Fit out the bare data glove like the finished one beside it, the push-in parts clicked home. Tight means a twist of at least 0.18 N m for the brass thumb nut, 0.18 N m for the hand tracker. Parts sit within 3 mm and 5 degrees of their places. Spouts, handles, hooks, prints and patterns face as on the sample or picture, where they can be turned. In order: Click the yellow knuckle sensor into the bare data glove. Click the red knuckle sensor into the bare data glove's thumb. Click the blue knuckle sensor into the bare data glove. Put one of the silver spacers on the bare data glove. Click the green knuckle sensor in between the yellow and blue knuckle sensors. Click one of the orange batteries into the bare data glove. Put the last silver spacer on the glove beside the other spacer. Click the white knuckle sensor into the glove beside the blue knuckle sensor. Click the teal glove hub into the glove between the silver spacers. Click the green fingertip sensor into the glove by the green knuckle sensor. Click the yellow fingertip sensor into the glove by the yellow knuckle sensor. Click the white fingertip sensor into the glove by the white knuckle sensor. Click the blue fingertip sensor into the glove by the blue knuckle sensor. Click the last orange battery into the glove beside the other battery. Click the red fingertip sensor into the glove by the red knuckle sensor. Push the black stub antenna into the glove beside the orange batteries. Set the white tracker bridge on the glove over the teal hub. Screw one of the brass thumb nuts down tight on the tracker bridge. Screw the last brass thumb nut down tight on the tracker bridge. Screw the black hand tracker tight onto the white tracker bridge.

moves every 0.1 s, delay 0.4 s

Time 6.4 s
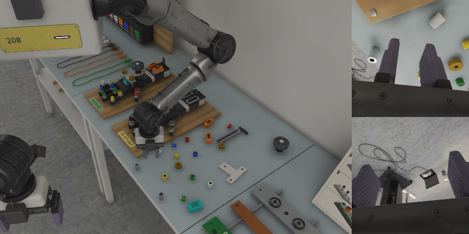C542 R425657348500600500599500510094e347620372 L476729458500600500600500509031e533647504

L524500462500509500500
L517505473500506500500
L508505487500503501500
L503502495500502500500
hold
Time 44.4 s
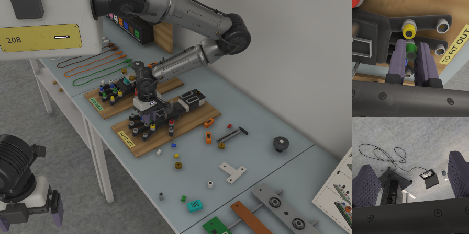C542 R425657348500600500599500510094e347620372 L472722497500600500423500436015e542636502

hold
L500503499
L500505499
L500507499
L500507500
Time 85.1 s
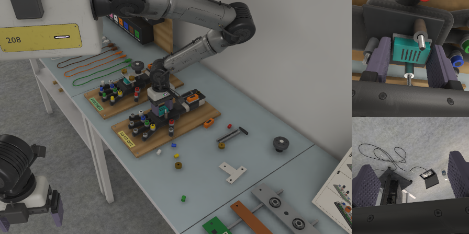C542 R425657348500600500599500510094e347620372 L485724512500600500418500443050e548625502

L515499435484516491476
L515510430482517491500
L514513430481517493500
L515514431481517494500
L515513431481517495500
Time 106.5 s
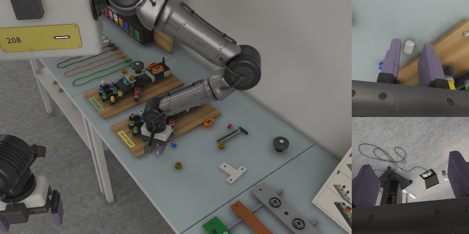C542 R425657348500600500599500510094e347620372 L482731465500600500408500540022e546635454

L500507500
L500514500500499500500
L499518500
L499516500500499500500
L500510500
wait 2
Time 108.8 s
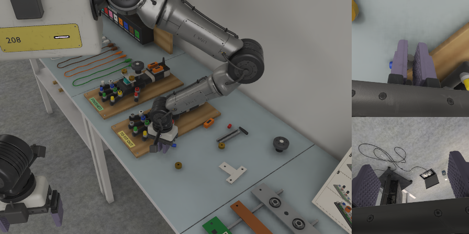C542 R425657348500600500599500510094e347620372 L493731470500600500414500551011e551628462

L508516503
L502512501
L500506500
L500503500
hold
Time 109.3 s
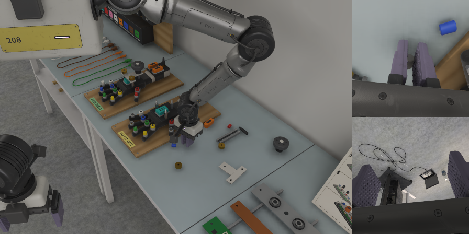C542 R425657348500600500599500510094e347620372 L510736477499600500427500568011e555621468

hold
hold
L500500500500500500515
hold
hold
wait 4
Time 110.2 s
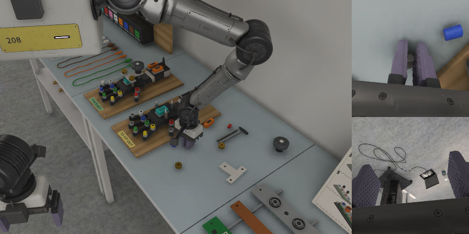C542 R425657348500600500599500510094e347620372 L510738477500600500426500568011e554623468

hold
hold
hold
L500491500498500501500
L500483500495500504500
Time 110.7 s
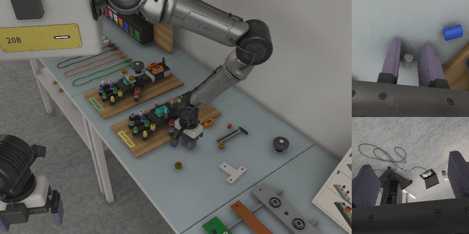C542 R425657348500600500599500510094e347620372 L510738477500600500426500568026e554623468

L501482501490500509500
L501488501486500513500
L501492501484500514500e503487526
L501494501485500514500e501491525
L502494502486501513500e500494519
L501495501486501512500
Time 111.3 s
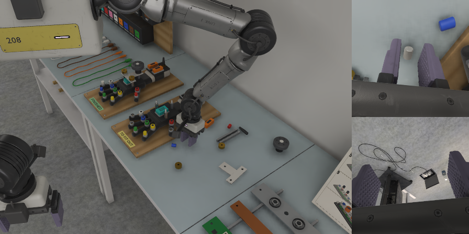C542 R425657348501600500599499510094e347620372 L510732477491599490426500568026e556618472

L500495500486500513500
L500494500485500514500
L500493502484500515500
L501493503482500516500
L500495502482500517500
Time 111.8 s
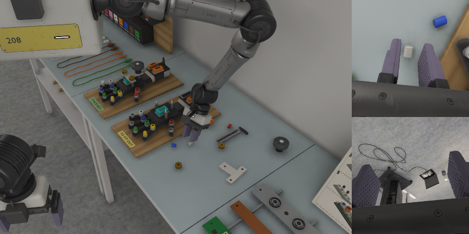C542 R425657348501600500599499510094e347620372 L511729477470589466427501568026e557613482

L500500502485501515500
L500504501490501510500
L500504500495500505500
L500502500
hold
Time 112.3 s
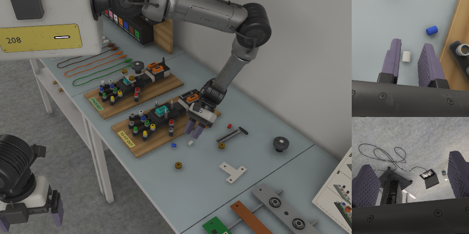C542 R425657348500600500599500510094e347620372 L512727479447562443427500568026e554621484

hold
hold
hold
L500500499
hold
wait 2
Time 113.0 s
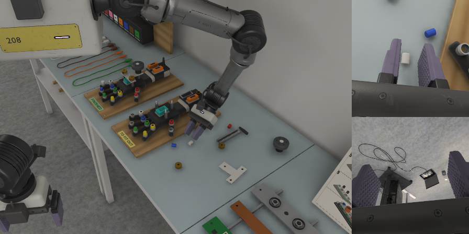C542 R425657348500600500599500510094e347620372 L512728479444557440427499568026e553624484

L501507499500498499500
L501513498500496499500
L500516499500497500500
L500514500
L501508500
L500503500
hold
L500500500500500500474
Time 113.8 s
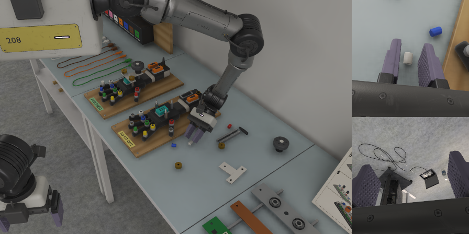C542 R425657348500600500599500510094e347620372 L512732478446558438424500566026e551628485

hold
hold
hold
hold
hold
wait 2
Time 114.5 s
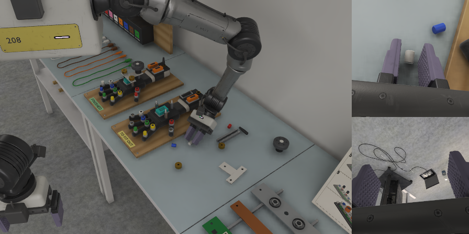C542 R425657348500600500599500510094e347620372 L512734478446557438424500565024e550630485

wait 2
L499489500
L497476501501500499500
L491464506506500494500
L481460510512500490500
L472470513516501487500
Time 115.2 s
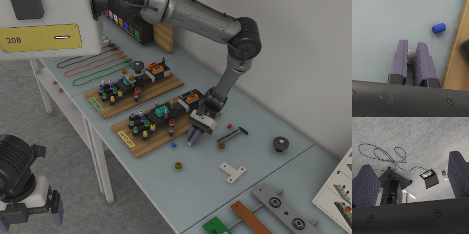C542 R425657348500600500599500510094e347620372 L512734478446557438424500565011e551629485

L468485514517501486500
L467495515517501485500
L468498516518502485500
L470499516518502485500
L470500516518501485500
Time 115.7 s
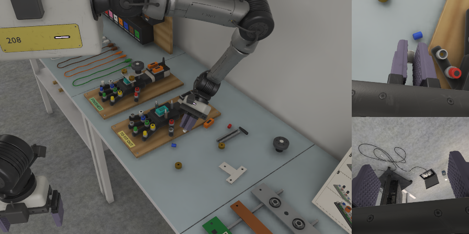C542 R425657348501600500599499510094e347620372 L504718482457575450425500566011e557611486

L466501518519501483500
L463501521522502480500
L460499523524502478500
L458498524525502477500
L457497525526502477500
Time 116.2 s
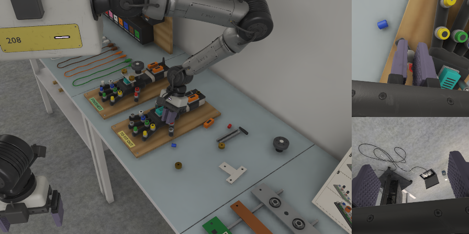C542 R425657348500600500599500510094e347620372 L489717489476593473426500567011e556616486

L457498524526502476500
L459505522524501477500
L462514519521501479500
L474521513514501485500
L488523506507500492500
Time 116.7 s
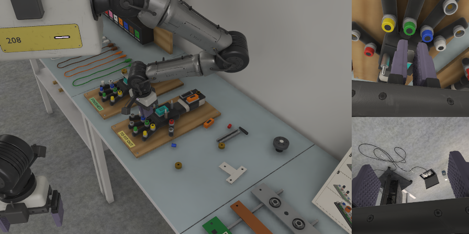C542 R425657348500600500599500510094e347620372 L467716502516597518428499570011e534652486

L499516502
L501507500
hold
hold
L500503500
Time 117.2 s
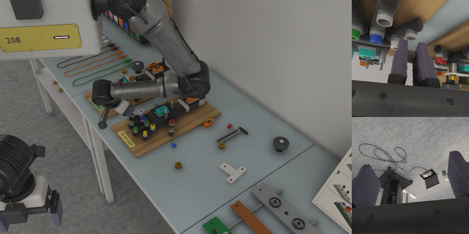C542 R424657348500600500599500510094e347620372 L453723509541582541429500571011e515668486

L501506500
L500508500
L500507500
L501507500
L501509502
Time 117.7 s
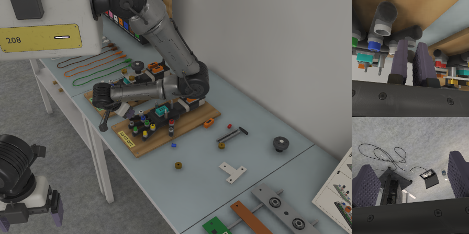C542 R425657348500600500599500510094e347620372 L454726509540582541429500570011e514668486

L502510502
L502512502
L502512502
hold
L501506501
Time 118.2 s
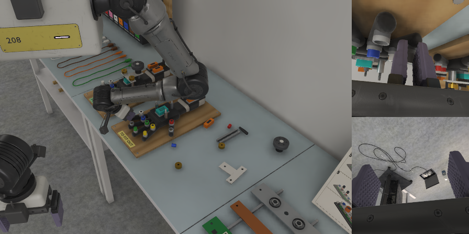C542 R425657348501600500599499510094e347620372 L454728509541581541429500571011e513669486

L501502500498500502500
L500501500
hold
hold
hold
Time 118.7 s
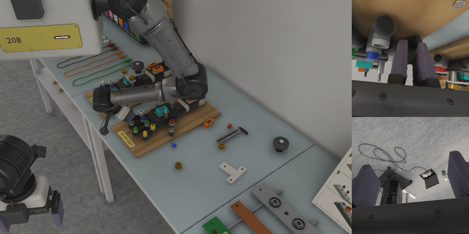C542 R425657348500600500599500510094e347620372 L454729509541581542429500571011e513669486

L500500500
L500499500
hold
hold
hold
L500499500500500500510
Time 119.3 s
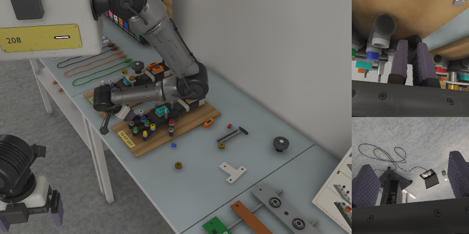C542 R425657348500600500599500510094e347620372 L454728509541582541429500571011e514669486

L500499500500500500508
hold
hold
hold
hold
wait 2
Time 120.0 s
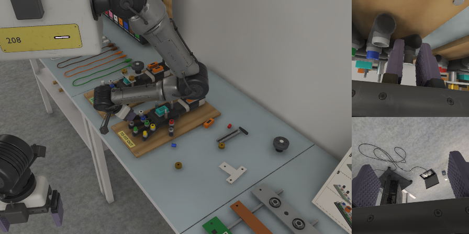C542 R425657348500600500599500510094e347620372 L454728509540582541429500571019e514669486

L501488499500499500500
L503477497499495501500
L514476490495480503500
L526485483491464505507
L535493477488453505500
L536498473486450504500
L535501472485449502500
L536502471485449500500
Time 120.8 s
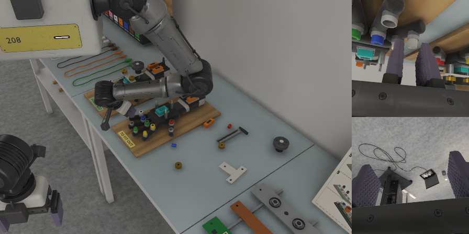C542 R424657348500600500599500510094e347620372 L455721507534584543422500562019e520665487

L538501471485449497500
L539501470486449494500
L540501471488450491500
L540502472489450490500
L539510474491452489500
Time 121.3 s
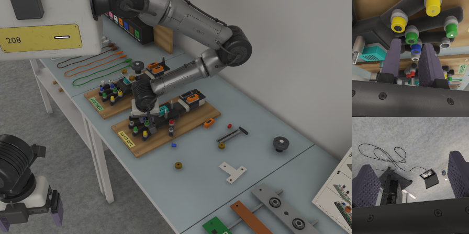C542 R425657348501600500599499510094e347620372 L475720493492595530404501472026e549631491

L536519477494456489500
L524525484496470492500
L511525492498485496500
L503517498
hold
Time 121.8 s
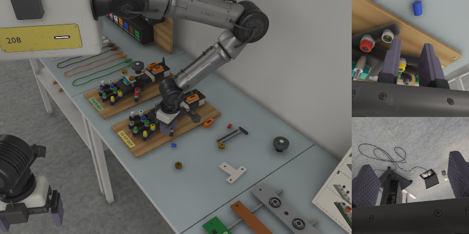C542 R425657348501600500599499510094e347620372 L493721479493600504452501412026e554619492

hold
hold
hold
hold
L500507501
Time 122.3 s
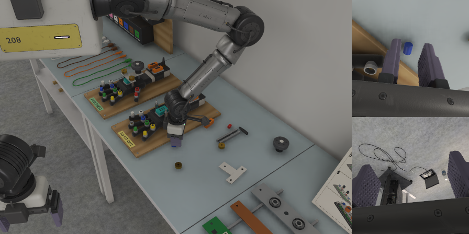C542 R425657348500600500599500510094e347620372 L500731475500600500479500402026e551624494

L499514501
L498518501
L499516500
L500510500
hold
hold
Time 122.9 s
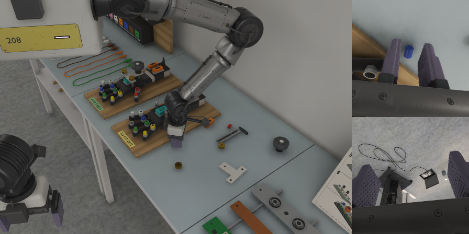C542 R425657348501600500599499510094e347620372 L500733475500600500478500402026e550626494

L500499500500500500473
hold
hold
hold
hold
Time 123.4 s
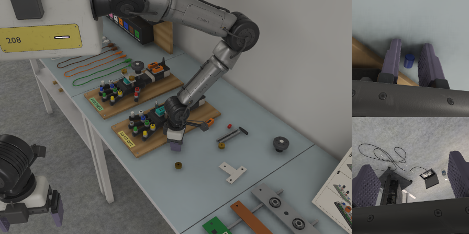C542 R425657348500600500599500510094e347620372 L499738475500600500478500402026e549629495

hold
hold
hold
hold
hold
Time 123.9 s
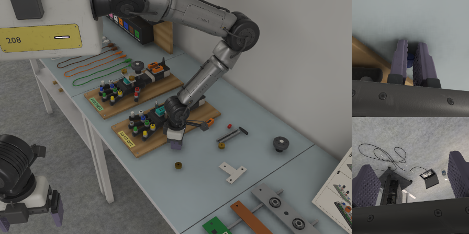C542 R425657348500600500599500510094e347620372 L499738475500600500478500402011e549629495

L497492497
L491485493
L478485482
L465492473
L455497466
L452500464
L454501465
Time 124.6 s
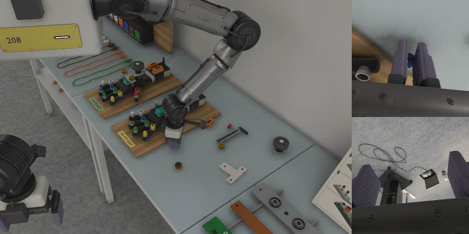C542 R425657348501600500599499510094e347620372 L497734474500600500478500402011e549628495

L458503468
L468507476
L480510484
L491510493
L498508498
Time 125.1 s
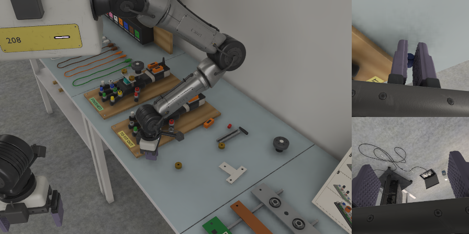C542 R425657348500600500599500510094e347620372 L473733455500600500478500402011e537649490

L500506501
L500504501
hold
hold
L500500500500500499515
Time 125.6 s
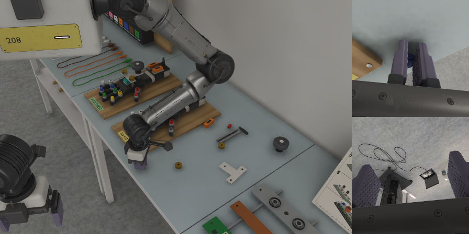C542 R425657348500600500599500510094e347620372 L467737451500600500478500402011e531655488

hold
hold
hold
hold
hold
hold
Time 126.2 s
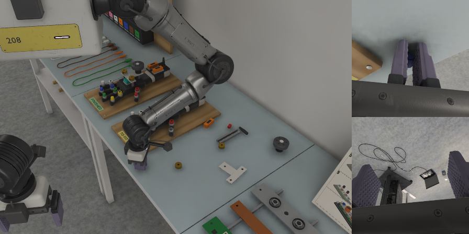C542 R425657348500600500599500510094e347620372 L467738451500600500478500402011e531656488

hold
hold
L500491500500500498500
L500483500499500494500
L500482500497500486500
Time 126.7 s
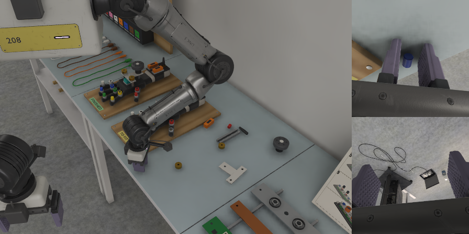C542 R425657348500600500599500510094e347620372 L467738451500600500478500402026e531656488

L498487500495500478500
L496490500494500472500
L496491500494500469500
L498492500493500468500
L498492500493500469500e461523499
